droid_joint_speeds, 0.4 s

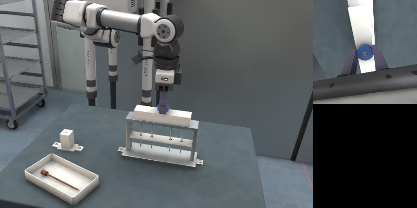R joints 1 113 -94 83 -67 89 159, 660 382 182, 1 0 -100, -98 -21 0, 33. Torso joints 577. Base. Camera 1385 561 562, -86 -24 -45, -29 96 5

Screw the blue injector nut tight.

[0.01, -0.16, 0.18, 0.01, -0.19, 0.15, -2.09, 0.57, 0.000, 0.000, 0.000, 0.000]
